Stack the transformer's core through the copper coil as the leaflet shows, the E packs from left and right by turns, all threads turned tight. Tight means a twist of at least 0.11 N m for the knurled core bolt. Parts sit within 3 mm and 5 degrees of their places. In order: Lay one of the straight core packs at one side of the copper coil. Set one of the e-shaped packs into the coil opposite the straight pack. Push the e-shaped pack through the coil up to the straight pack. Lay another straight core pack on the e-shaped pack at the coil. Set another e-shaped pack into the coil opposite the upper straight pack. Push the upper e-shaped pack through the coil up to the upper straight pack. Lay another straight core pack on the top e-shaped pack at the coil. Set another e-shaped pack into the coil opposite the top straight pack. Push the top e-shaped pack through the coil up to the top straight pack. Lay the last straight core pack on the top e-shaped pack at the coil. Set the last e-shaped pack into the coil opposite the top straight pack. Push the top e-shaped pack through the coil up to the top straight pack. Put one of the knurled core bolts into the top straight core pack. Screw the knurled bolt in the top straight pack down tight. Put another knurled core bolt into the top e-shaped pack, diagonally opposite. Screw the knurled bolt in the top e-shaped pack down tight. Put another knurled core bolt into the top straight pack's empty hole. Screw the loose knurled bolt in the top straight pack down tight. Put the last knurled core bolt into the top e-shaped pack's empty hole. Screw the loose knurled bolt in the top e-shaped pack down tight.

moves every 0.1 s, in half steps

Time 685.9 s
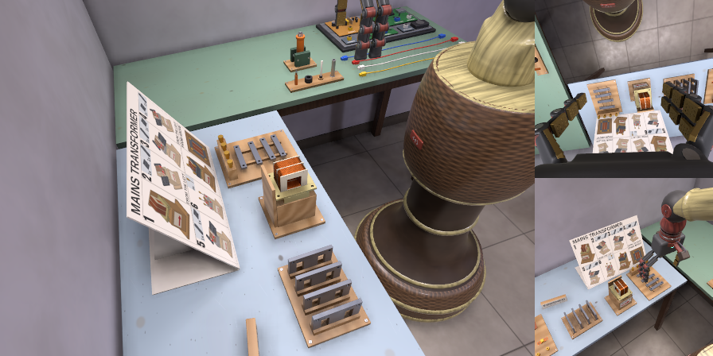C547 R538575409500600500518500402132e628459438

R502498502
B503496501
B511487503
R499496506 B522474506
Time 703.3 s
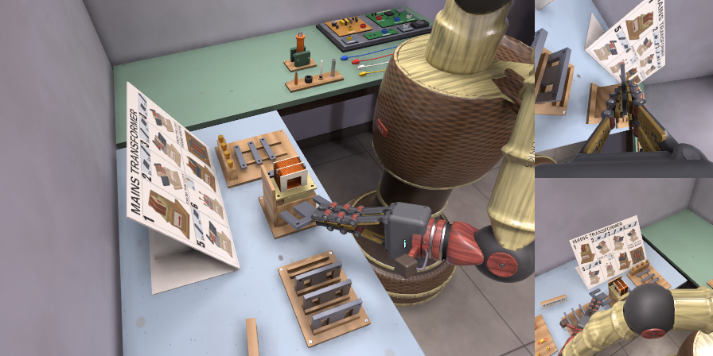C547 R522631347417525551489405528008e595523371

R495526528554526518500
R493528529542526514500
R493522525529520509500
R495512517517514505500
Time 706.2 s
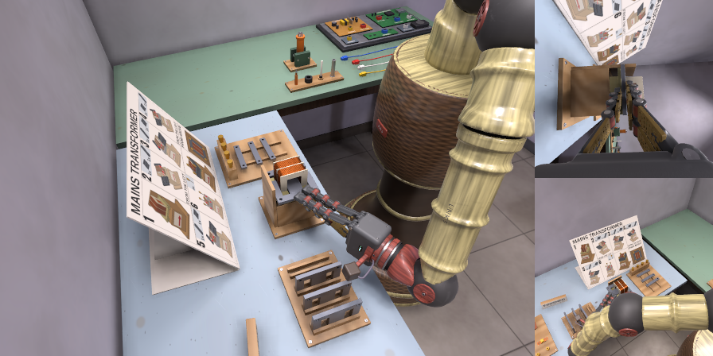C547 R515640366427498569502400499008e583548365

Re503512507
hold
hold
R501496504
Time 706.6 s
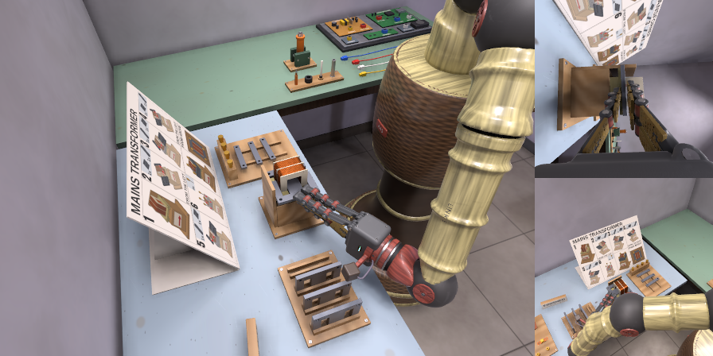C547 R514640366427498569502400499015e583549366

R504496501
R508496489
R508496477
R505496471
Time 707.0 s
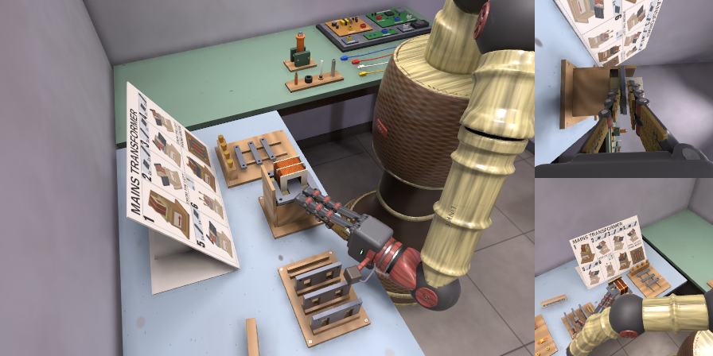C547 R515640363427498569502400499015e584550365

R501492474
R495484485
R491476496
R489480514
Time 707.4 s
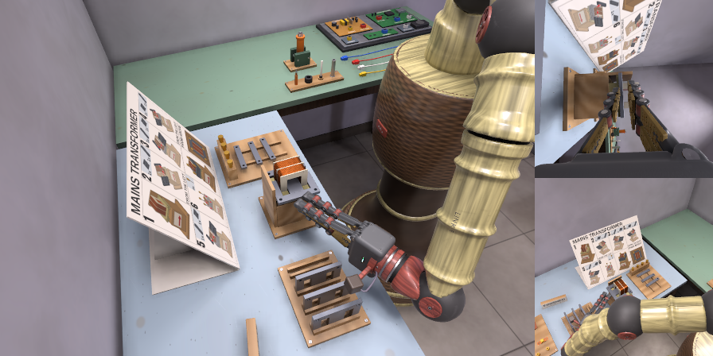C547 R514638359427498569502400499015e584549364

R491490527
R492498531
R495496528
R496496522
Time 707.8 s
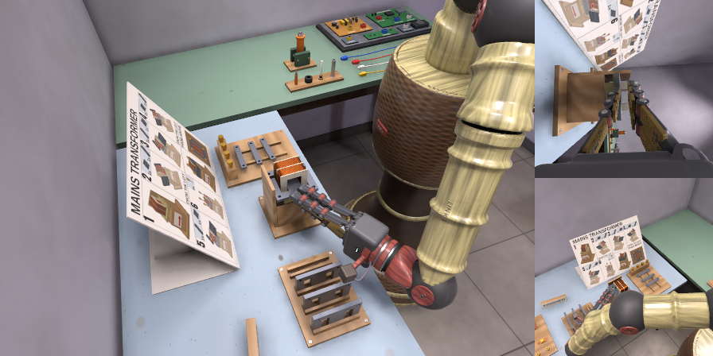C547 R512637364427498569502400499015e582547366

R497496518
hold
R501496506
hold
hold
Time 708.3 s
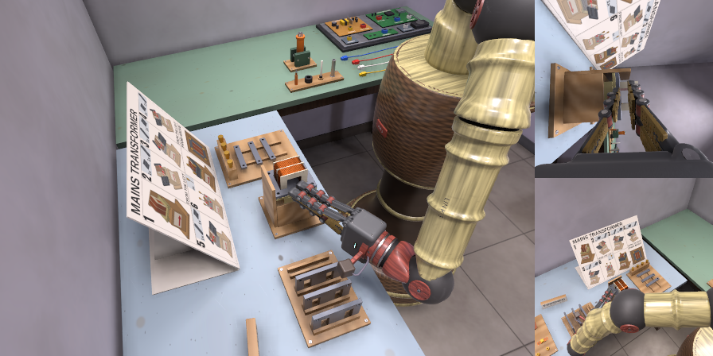C547 R512637366427498568502400499014e582546367

R509494494
R517488485498500500510
R519476483489504494500
R516462493478510488500
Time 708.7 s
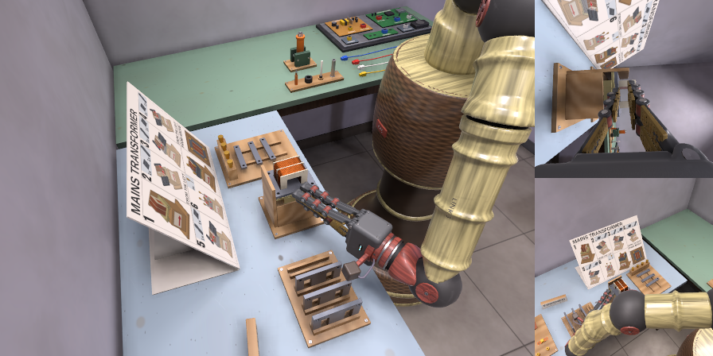C547 R514635364428501569501400501015e584544366

R514444499463518481500
R515434505453522477500
R512432510446526476500
R507440520446530476500
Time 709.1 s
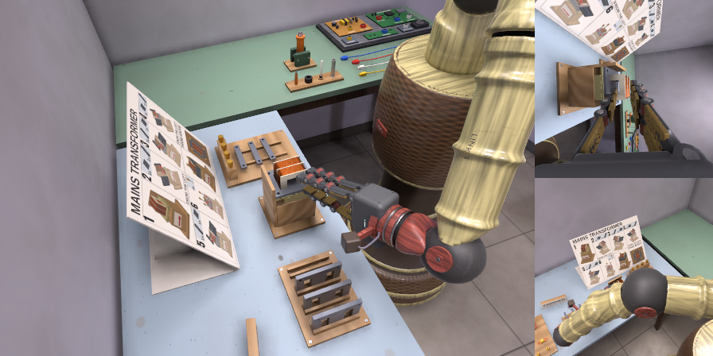C547 R517624364440532573489406532024e584520375

R498452532445534478500
R490464545447536480500
R481476560450540483500
R475482571452542483500
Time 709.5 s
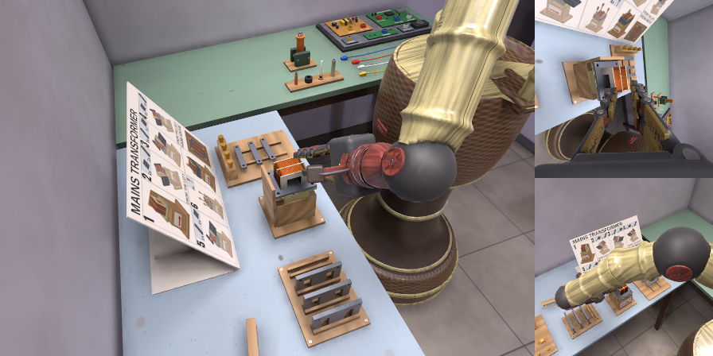C547 R515617372464565567489426566024e580500393

R471490578454544485500
R469494580453546489500
R470502584455550492500
R470508586458550494500
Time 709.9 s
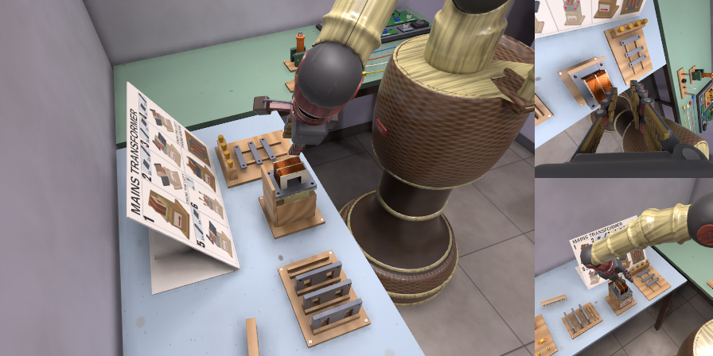C547 R509617388490587549510452587024e573489412

R469522590462552497500
R469534592464554497500
R466548595468556498500
R465556599469556500500
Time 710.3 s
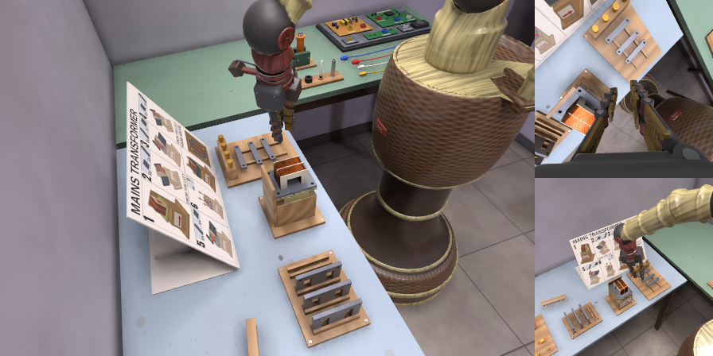C547 R502624406507597525543475587024e566487428

R467566602473558503500
R469566602475560503500
R469566600479558506500
R470566598480556507500
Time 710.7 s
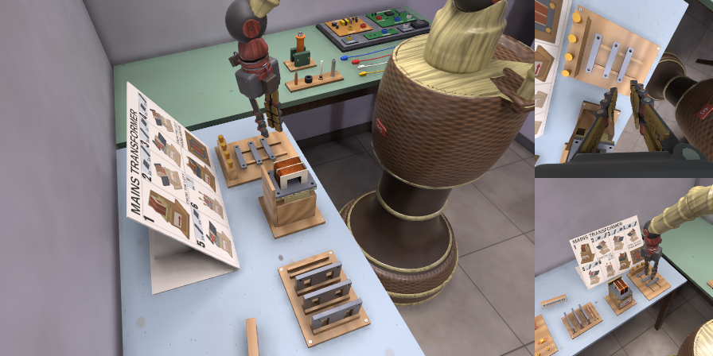C547 R495638427511599503576490565024e556491443

R474558587486552510500
R480550576490544508500
R486534552495530507500
R492520533497518506500
